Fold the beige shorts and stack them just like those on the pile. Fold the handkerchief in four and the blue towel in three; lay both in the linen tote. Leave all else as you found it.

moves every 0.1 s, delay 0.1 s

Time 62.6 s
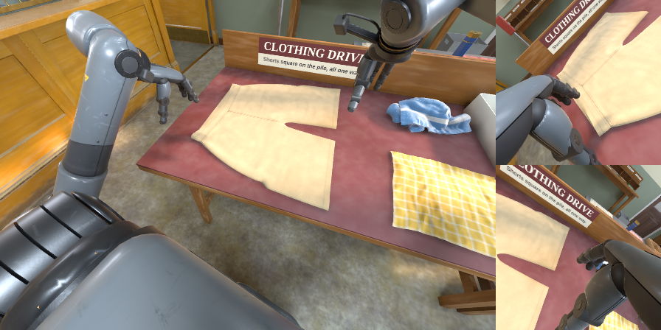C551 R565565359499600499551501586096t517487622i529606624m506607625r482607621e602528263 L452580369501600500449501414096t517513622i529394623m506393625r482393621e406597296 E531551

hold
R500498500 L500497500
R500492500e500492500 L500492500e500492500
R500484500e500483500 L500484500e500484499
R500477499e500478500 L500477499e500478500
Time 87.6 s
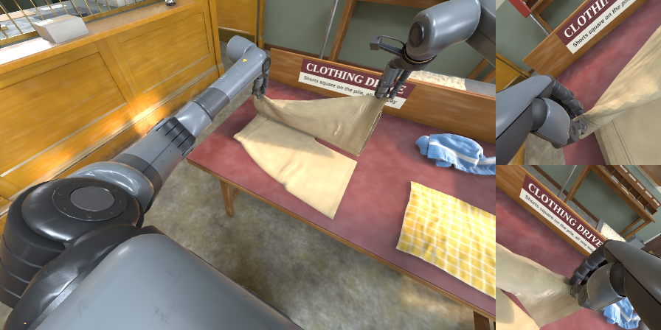C551 R596579382500600500551500586000t518545621i525558625m506559624r487552621e595538272 L512609431500600500449500414001t518457621i525439624m506440624r487446621e454580335 E531551

hold
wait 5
R499503498502500499500 L499501499502500499500
R498507495504500497500 L498502497505500497500
R496510491505500497500 L496503495506500497500
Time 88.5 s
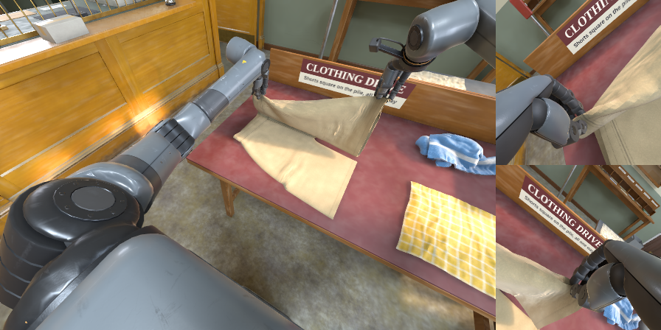C551 R596580381501600502551497586000t518545621i525558625m506559624r487552621e596538271 L511609431501600502449502414001t518457621i525439624m506440624r487446621e454581335 E531551

R493510488506500497500 L496503494505500497500
R492511486506500497500 L496504493505500496500
R491512485505500497500 L495506493505500496500
R489513481506500497500 L494507492506500496500
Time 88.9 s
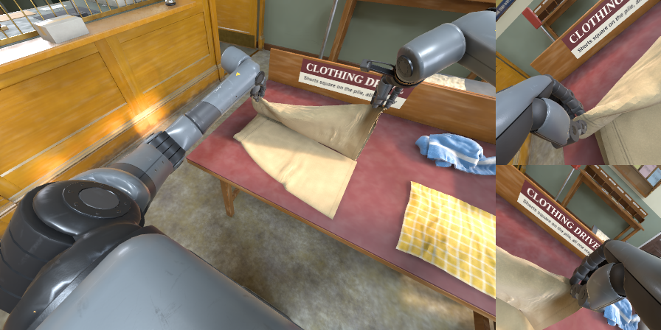C551 R593585376506599511550487585000t518545621i525559625m506559624r487552621e603539265 L510611429506599510450512414001t518457621i525439625m506440624r487446621e447587331 E531551

R486513477507500496500 L492507490508500496500
R483515471507500495500 L491508486508500496500
R479515467508500495500m500490496 L490509484508500495500i498519493m500510496
R478517464508500496500 L489510484508500495500
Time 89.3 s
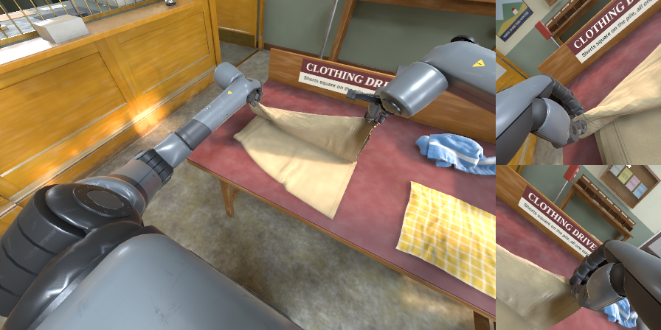C551 R587591366513597521549475583000t518545621i525559625m506559624r487552621e610539257 L507614424512597521451525416000t518456621i525439625m506440624r487446621e439595324 E531551

R477518464507500496500 L489511484508500495500
R478521466507500495500t503522489i498480492 L490512484508500495500t503477488i498520492r500501500
R479522469507500495500 L491513485508500496500
R482525472507500496500 L492513487508500496500
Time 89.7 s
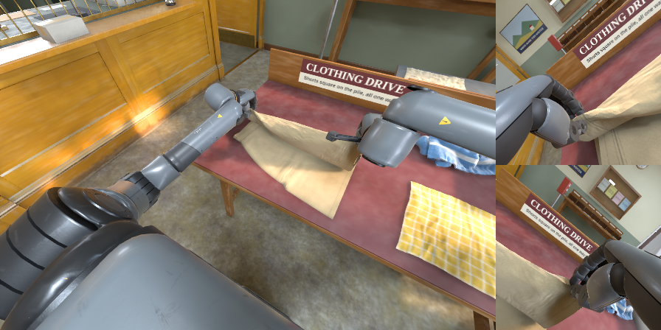C551 R577600351520592533547462580000t518545621i524558625m506558625r487552621e614540251 L502619418519592533453538420000t518457621i525439625m506440624r487446621e431603313 E531551

R485527475508500496500t503523488m500490495r500499500 L492513488507500496500
R485529479507500496500e496510508 L493513489507500496500
R484530481506500496500e481479527 L493512490507501496500
R484532482507500496500e460454547 L493514490507501495500
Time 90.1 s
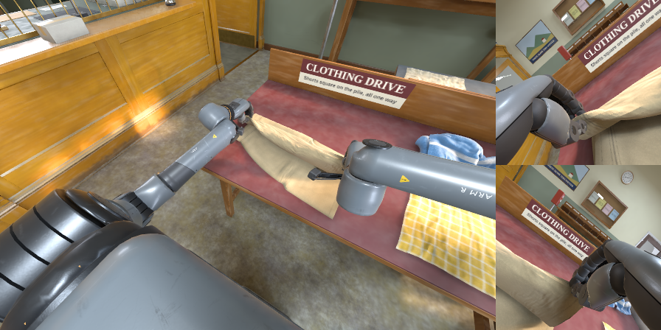C551 R570612341524587543544451575000t518547620i524554624m506558624r487551621e614545251 L499624413525587543456550425000t518456621i525439625m506440625r487446621e427609302 E531551

R487536481507500495500e442459556 L492515491507500495500
R490540481507501495500e437483553 L493517491508500495500
R491543482507501495500e440509545 L494517490508500496500
R494533487506501496500e456518530 L496512492506500497500
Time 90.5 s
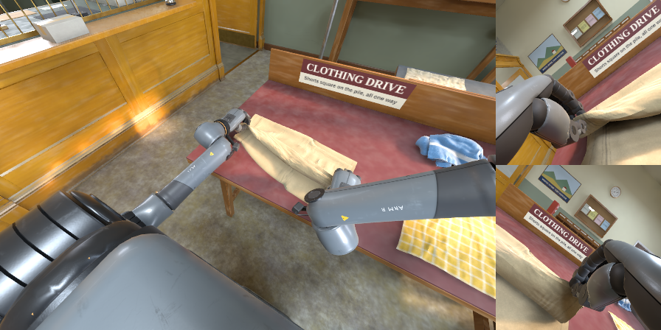C551 R566627333531579553540439568000t518547620i524554624m506558624r487551621e593531272 L497631409531579552460561432000t518456621i525439625m506440625r487446621e428615292 E531551

R497515494e481511512 L499505497
Re497502502
hold
hold
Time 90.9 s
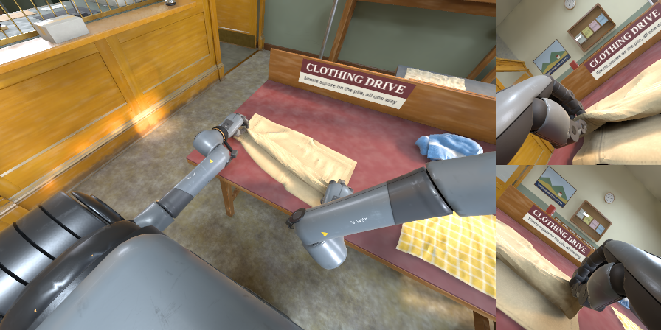C551 R565634331533576556539435566000t518547620i524554624m506558624r487551621e582536280 L496633408533576555461564434000t518456621i525439625m506440625r487446621e429617287 E531551

hold
Rt503520490m500491496r500501500e497497501 Lt503478489i498519492
Rt501507497i500494497m500498498r499507501e494495502 Lt501490496i499510496m500502498r499493500
R499500499499500501500t499484503i501511501m500511500r499517501e491494503 L500500500499500500500t499512502i501495499m500491500r499486500
